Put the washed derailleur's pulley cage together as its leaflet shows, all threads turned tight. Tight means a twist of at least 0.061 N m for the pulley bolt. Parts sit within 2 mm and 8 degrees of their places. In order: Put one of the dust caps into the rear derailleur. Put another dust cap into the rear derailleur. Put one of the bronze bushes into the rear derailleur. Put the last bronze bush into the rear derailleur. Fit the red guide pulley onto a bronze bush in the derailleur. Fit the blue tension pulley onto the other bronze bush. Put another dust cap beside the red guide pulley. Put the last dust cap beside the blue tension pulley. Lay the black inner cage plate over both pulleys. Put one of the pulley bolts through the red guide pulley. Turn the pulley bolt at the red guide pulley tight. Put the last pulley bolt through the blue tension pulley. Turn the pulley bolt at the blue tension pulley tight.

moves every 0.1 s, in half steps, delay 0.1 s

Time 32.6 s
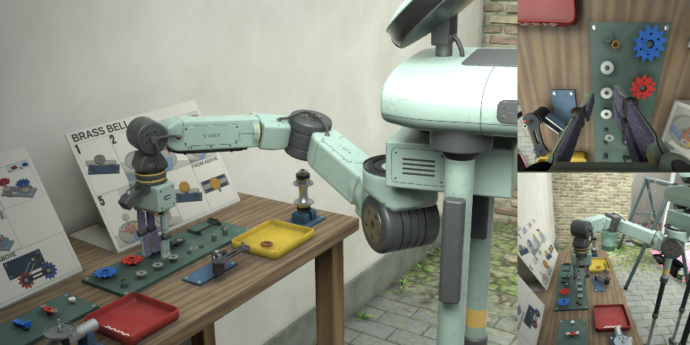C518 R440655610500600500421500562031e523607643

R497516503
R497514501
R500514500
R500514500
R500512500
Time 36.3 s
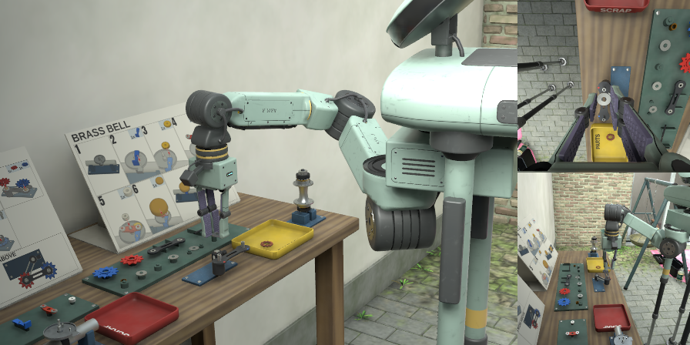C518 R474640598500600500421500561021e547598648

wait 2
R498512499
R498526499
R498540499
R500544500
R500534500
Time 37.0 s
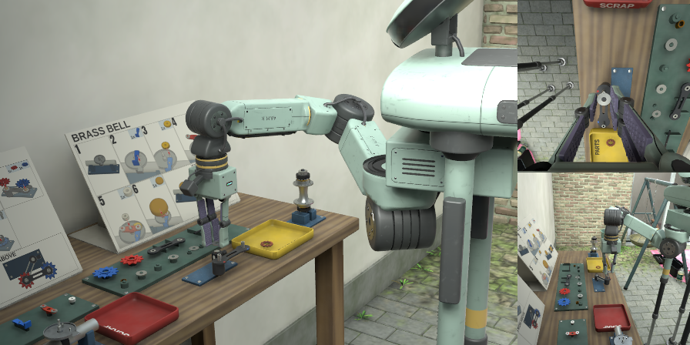C518 R473647598500600500421500562021e547601649

R500522500
R500510500
hold
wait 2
R501502503
hold
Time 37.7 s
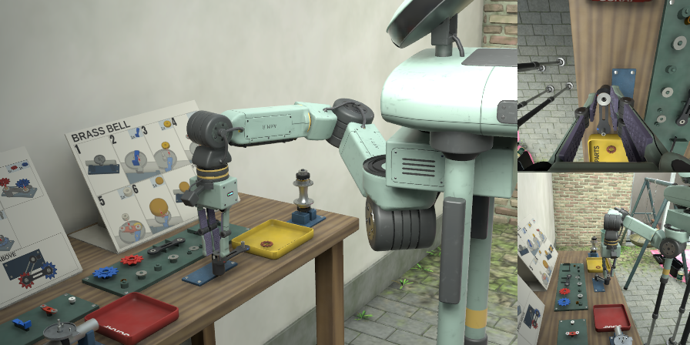C518 R473650598500600500421500561021e547602649

R502504501
R500504500
R500504500
R500504500
hold
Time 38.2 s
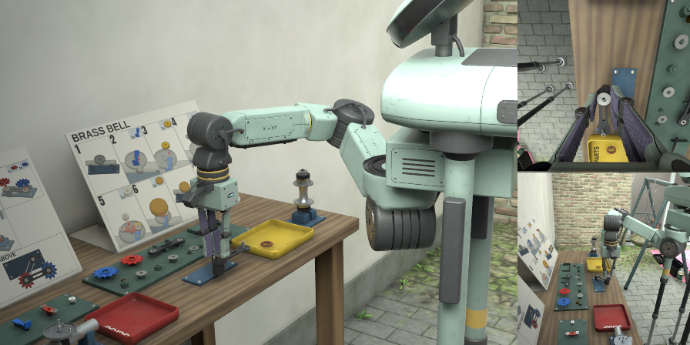C518 R473651599500600500421500562021e547603649

hold
hold
R500506500
R500512500
R500512500
R500508500500500500510
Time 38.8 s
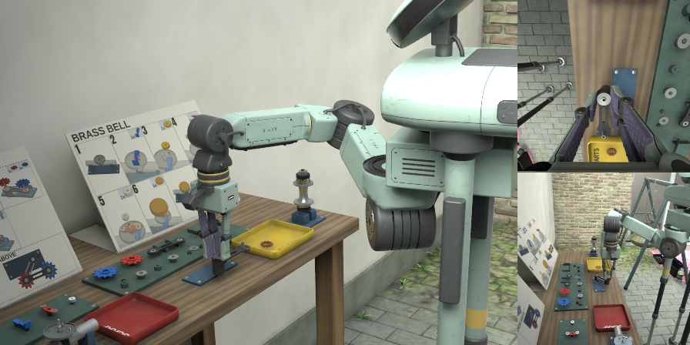C518 R473653599500600500421500561021e547604649

R500504500500500500506
hold
hold
R500498500
R500486500
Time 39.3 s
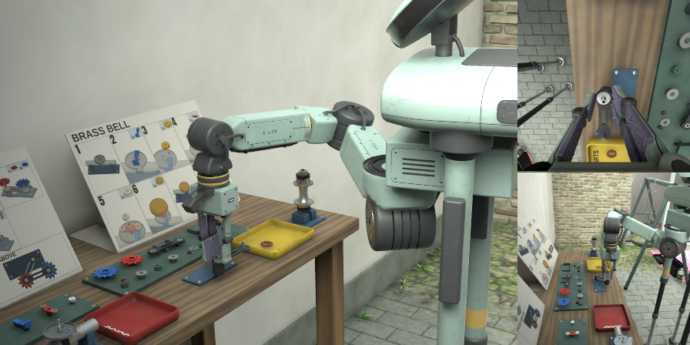C518 R473653599500600500421500561027e547604650

R497474503500500500504
R480470515
R458478533
R435496554
R420512564
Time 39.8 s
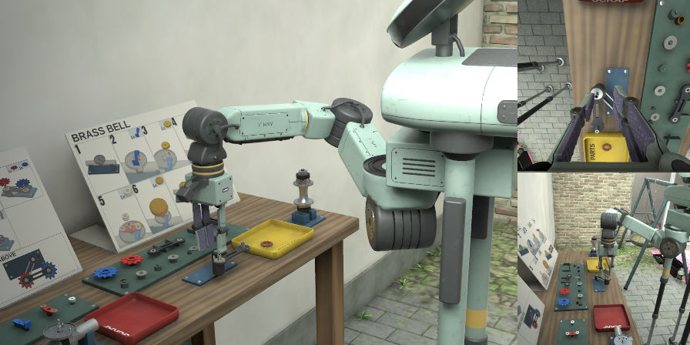C518 R466648605500600500421501561031e544602649

R413520570
R415524569
R435530554
R457532535
R478524519
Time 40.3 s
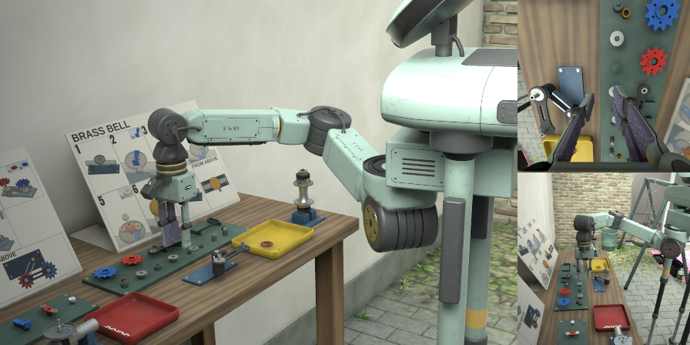C518 R448655619501600499421501561031e533607647

R490512507
hold
hold
hold
hold
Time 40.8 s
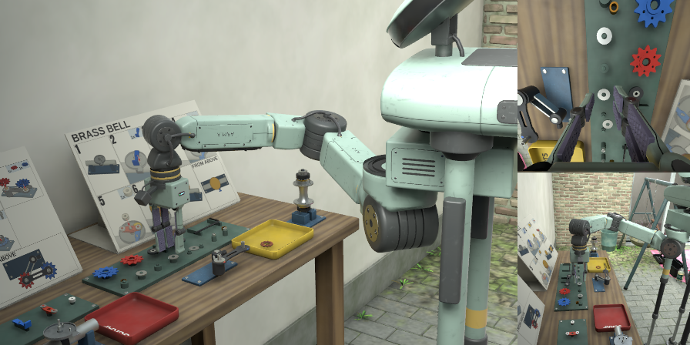C518 R447656620500600500421500561031e532607647

hold
R500508500
R500514500
R502518501
R500516500
R500514500
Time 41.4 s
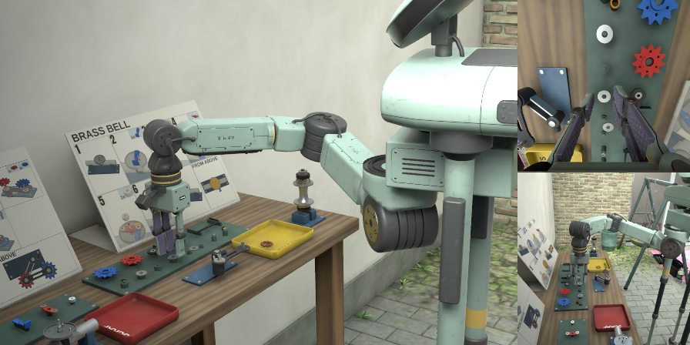C518 R447660620500600500421500562031e533609647

R500508500
R500504500
R500502500
R500502500500500500485
hold
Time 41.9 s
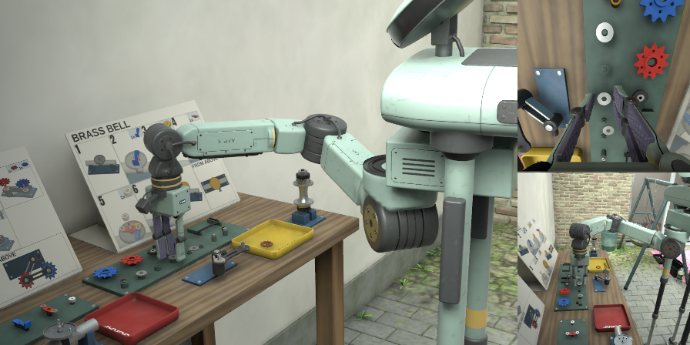C518 R447661620500600500421500562031e533610648

hold
hold
hold
hold
R500498500500500500493
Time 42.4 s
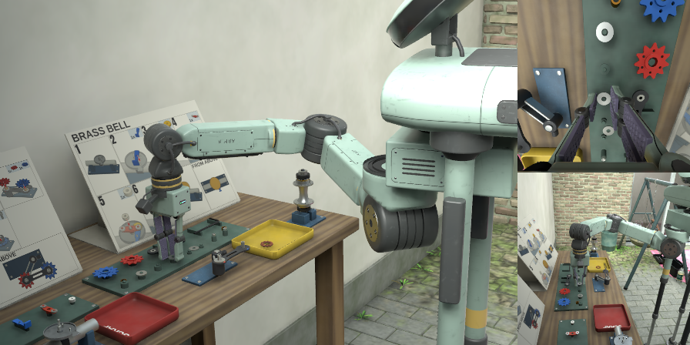C518 R447661620500600500421500562021e533610648

R500500500500500500504
hold
hold
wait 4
R500488500
R502474501
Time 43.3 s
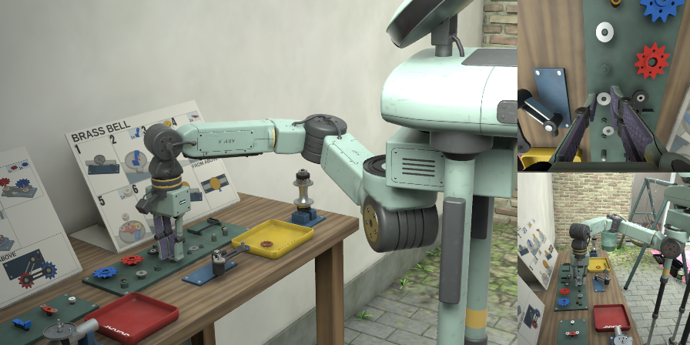C518 R447660620500600500421500562021e533609648

R510456498
R524446496
R554444492
R582450490e563484512
R600458485
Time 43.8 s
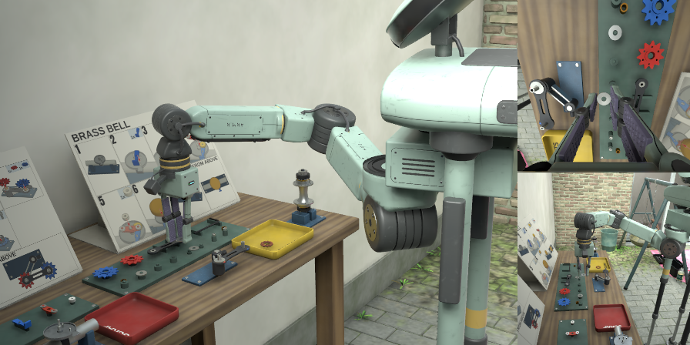C518 R457648619499600500421499561021e541604648

R602466484
R604468484e597458496
R597472485e595456491
R579480486e574476492
R558490489e552498498
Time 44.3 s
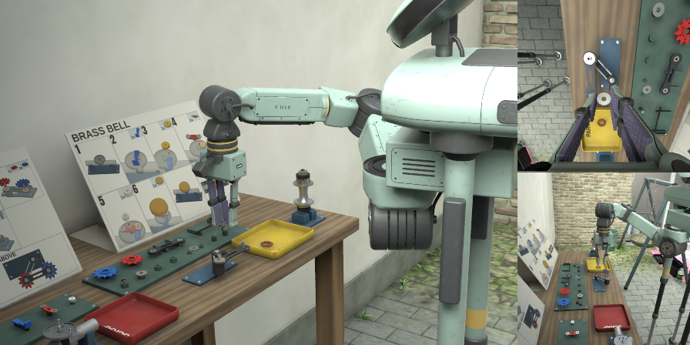C518 R482640615499600501421499562021e564597648

R531500495e527502499
R512504499
hold
hold
hold
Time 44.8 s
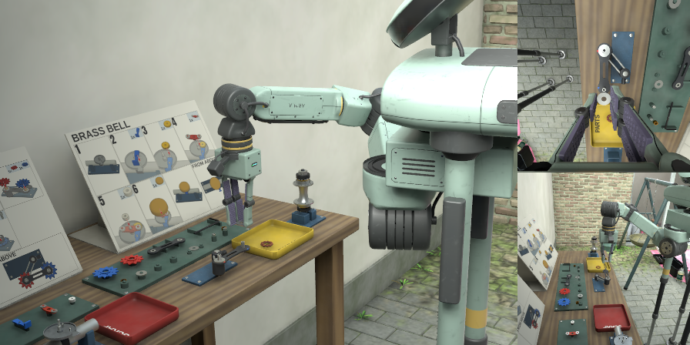C518 R486640614500600500421500561021e567597648

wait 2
R500512500
R500526500
R500538500
R500542500
R500536500
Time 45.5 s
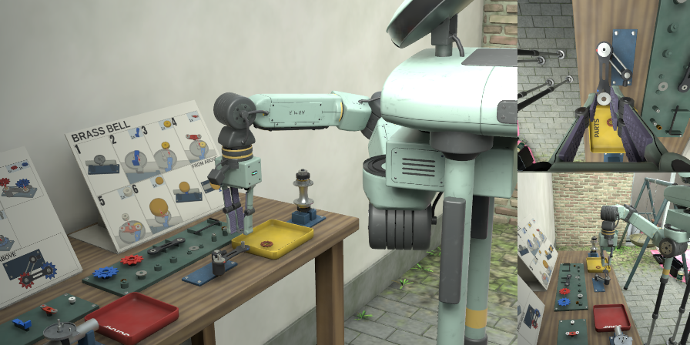C518 R486647614500600500421500561021e567601649

R500522500
R500510500
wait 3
R500500500
R500502500
R500504500
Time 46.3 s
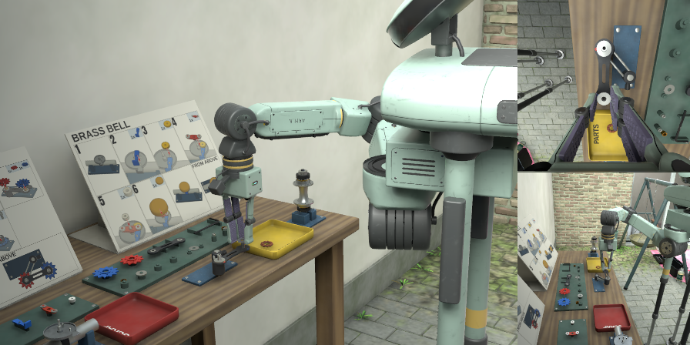C518 R485650614500600500421500561021e568602649

R500506500
hold
R500504500
hold
hold
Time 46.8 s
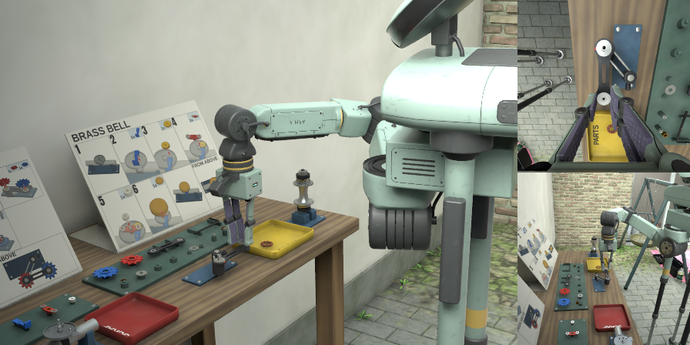C518 R486651614500600500421500561021e568603650

hold
R500506500
R500510500
R500512500
R500508500500500500510
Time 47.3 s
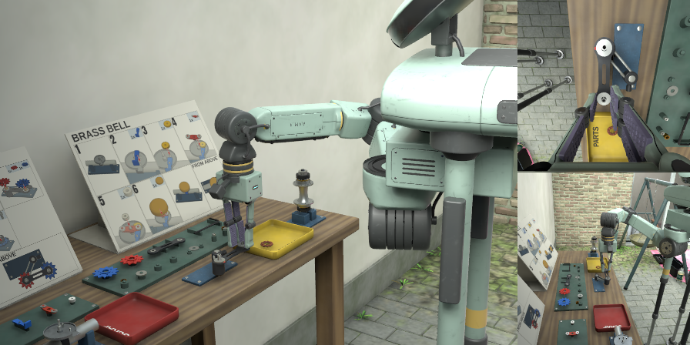C518 R486653614500600500421500561021e568603650

R500504500500500500506
hold
hold
R500498500
R500484500
R496472498500500500492
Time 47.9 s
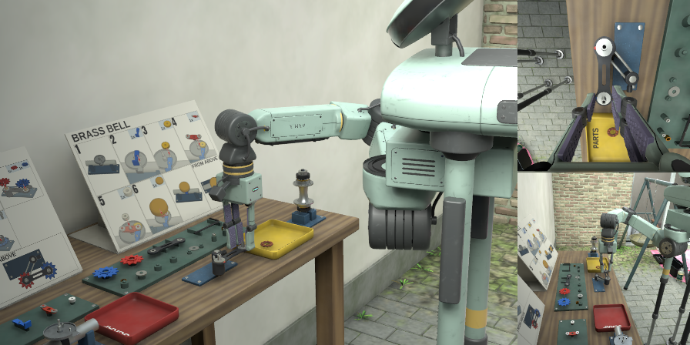C518 R486652614500600500421500561027e568603650

R478470494500498500500
R457476489500496500500
R430488481500494500500
R411500474500490500500
R401510472502488501500
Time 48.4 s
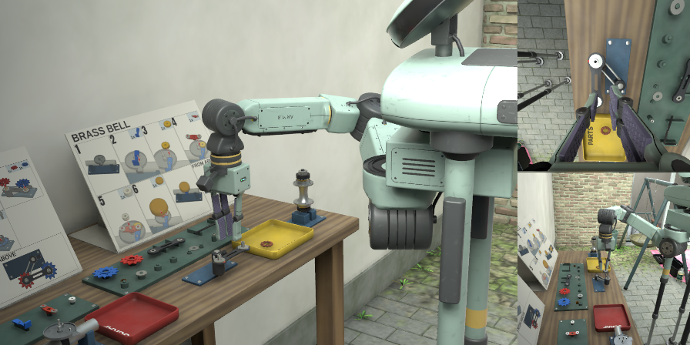C518 R475647611500600499419501559019e553599649

R396510472502490501500
R396510472499490502500
R396510472499488502500
R396512472501488503500
R396512472501490503500
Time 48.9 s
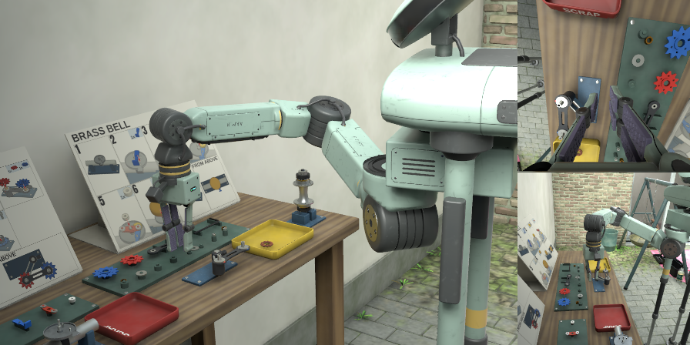C518 R449650604501600500414501550019e526600643

R399514471501490503500
R406516474502490501500
R427522482
R452526489499498502500
R476522495
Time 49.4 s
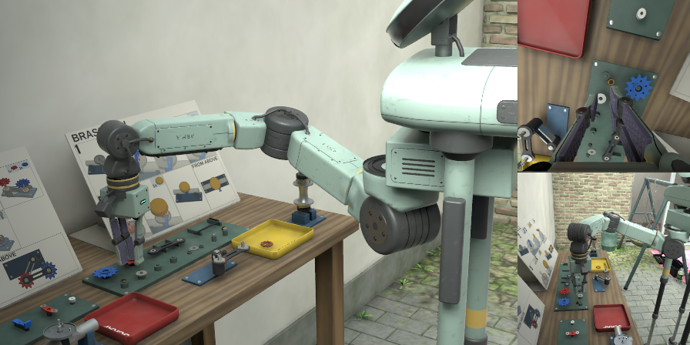C518 R426655598501600500410501544019e508603633

R492512498
R500504500
hold
hold
hold
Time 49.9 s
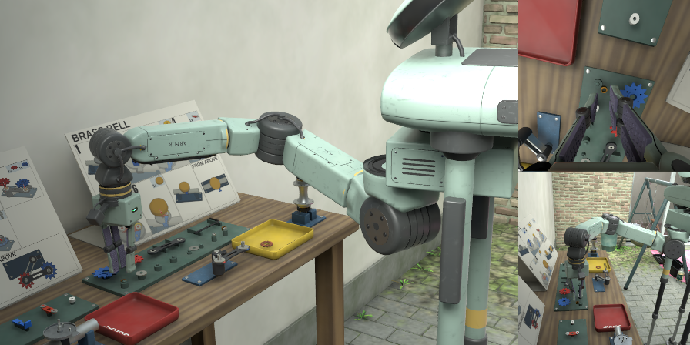C518 R425656598500600500410500544019e507604633

hold
R500510500500496500500
R498520499500492500500
R498524499
R500522500
R500518500
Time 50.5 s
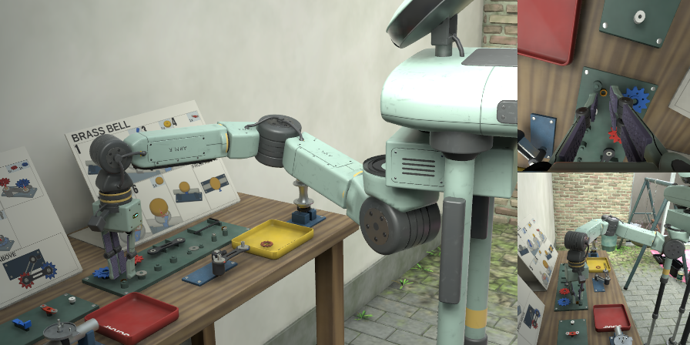C518 R424661597500600500409500541019e507606634

R500514500
hold
hold
R500500500
R500500500500500500488
hold
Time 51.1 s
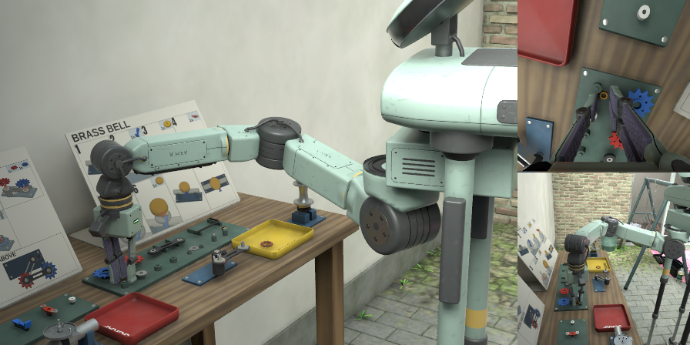C518 R424663597500600500409500541018e507607634

hold
hold
hold
hold
hold
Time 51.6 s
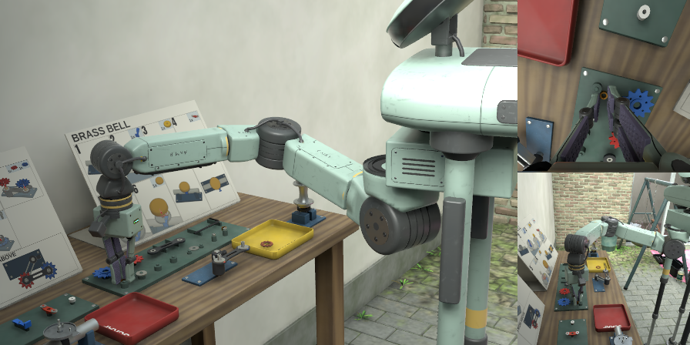C518 R424663597500600500409500541012e507607634

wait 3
R500488500
R502474501
R508456502
R522446501
R551446504
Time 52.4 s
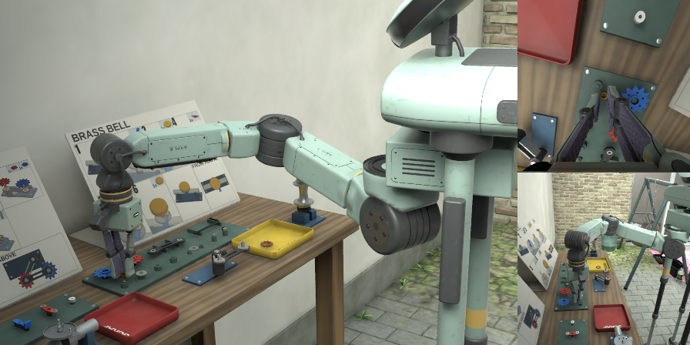C518 R425656598500600500409500541011e509603634

R582456505
R602474508
R609486507
R611492507
R612492506
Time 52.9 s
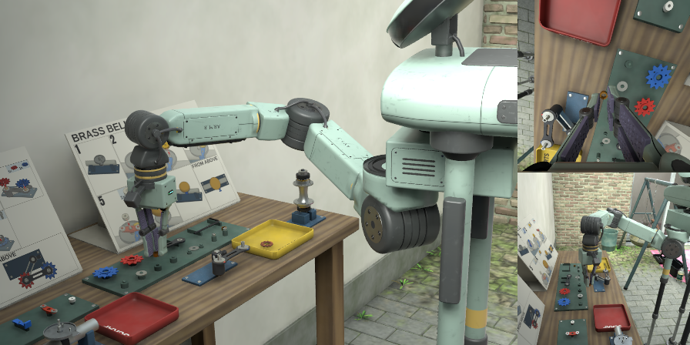C518 R448648599499600500409499541011e529598643

R609494507
R603496506
R577506505
R554514503
R528516502
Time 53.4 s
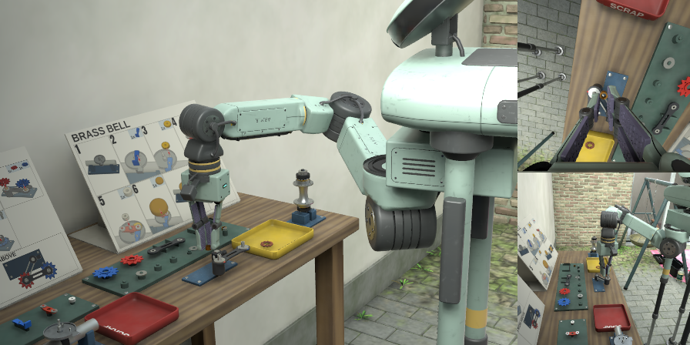C518 R473648600500600500409500541011e548599648

hold
R500504500
hold
hold
hold
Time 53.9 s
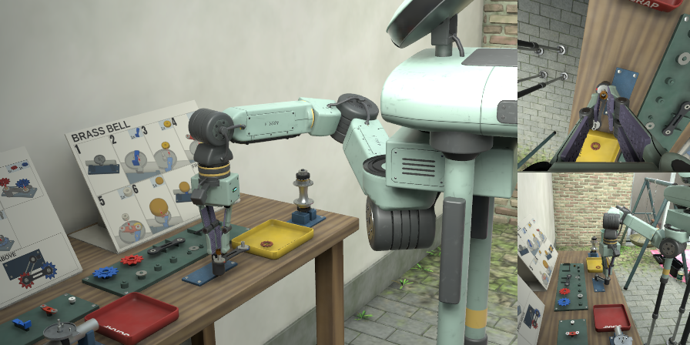C518 R474649600500600500409500541011e549600649

hold
R500502500
R500504500
R500504500
R500504500
R500504500
R500504500
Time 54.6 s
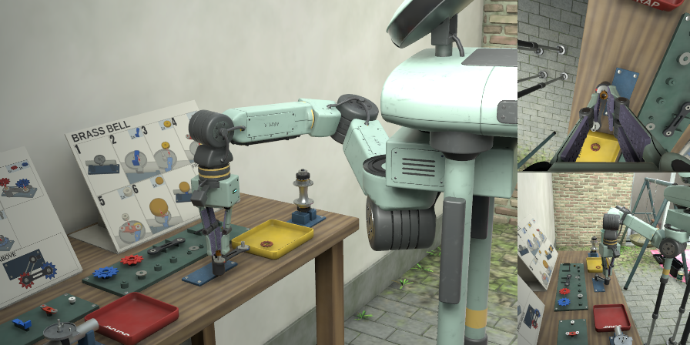C518 R474650600500600500409500541011e549600649

hold
R500502500
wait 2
R500506500
R500512500
R500512500
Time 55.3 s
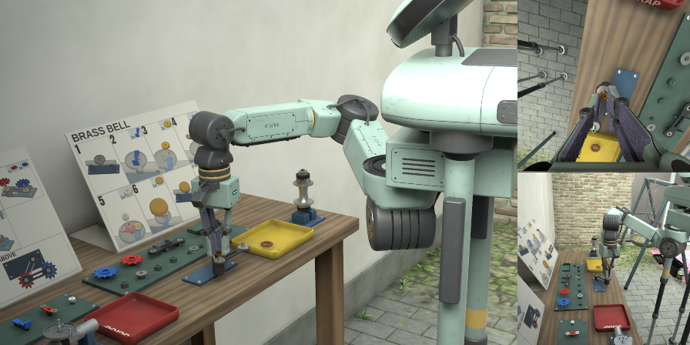C518 R474651600500600500409500541011e549601649

R500508500500500500510
R500504500500500500507
hold
hold
R500498500
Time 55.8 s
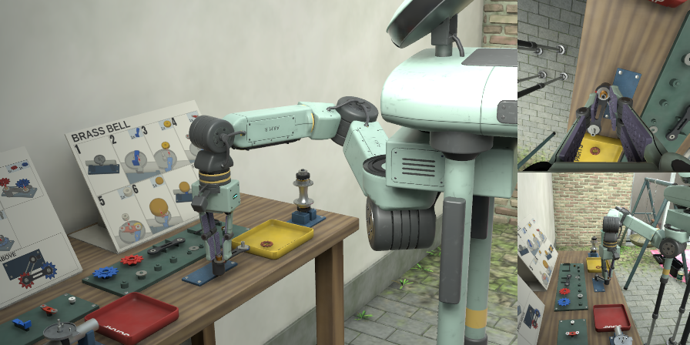C518 R474653600500600500409500541019e549601649

R500488500
R500478504
R501474522500502500500
R500478544500506500500
R498488572500510500500
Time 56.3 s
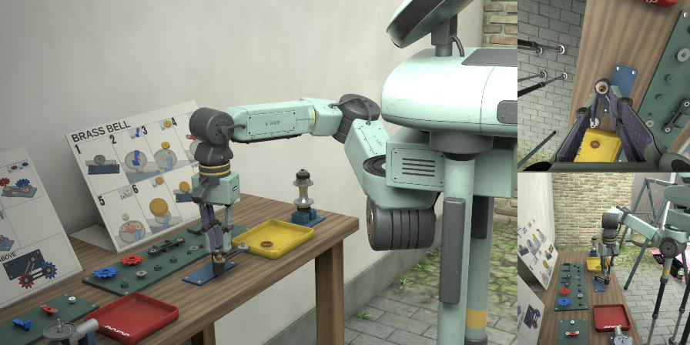C518 R474648604500600500409500542019e552600649

R496500593500514500500
R498508605500516500500
R499510607502516501500
R497510607502516501500
R496510608502516501500
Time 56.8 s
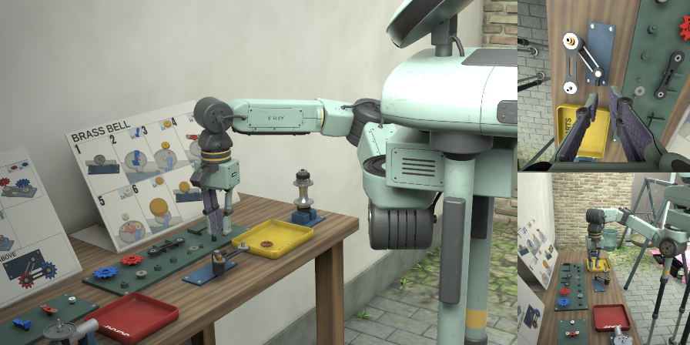C518 R474650633500600499417500555019e560604650

R498510605500516500500
R499512603503516499500
R497512602503516499500
R497514596502514501500
R497520573502510501500
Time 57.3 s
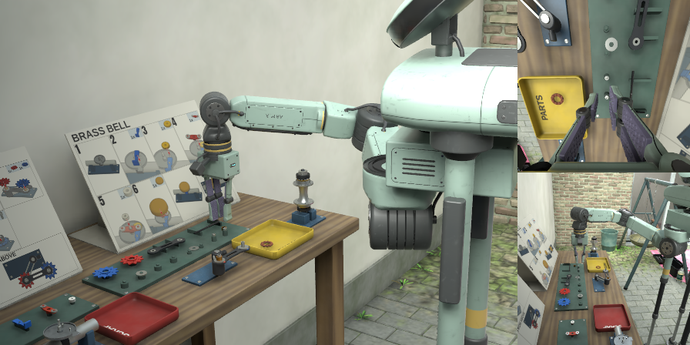C518 R473653659500600499425501566019e562607651

R500526548
R499520522
R498512508
hold
hold
